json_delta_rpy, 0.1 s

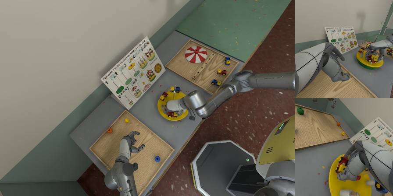R 541 70 92, 0 1 -100, 87 50 1, 37, tips 12 12 134, 16 81 135, 7 49 67, -11 46 60. L 568 314 173, -15 -64 -75, -89 41 -18, 31, tips 13 -18 134, 17 -84 135, 7 -47 80, -11 -44 71. Base. Camera 340 355 1013, 38 -27 -89, -75 -65 -13

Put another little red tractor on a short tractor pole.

{"right": {"grip": 0.36, "thumb": {"thumb_x": 0.0, "thumb_y": -1.2, "thumb_z": 1.0}}}
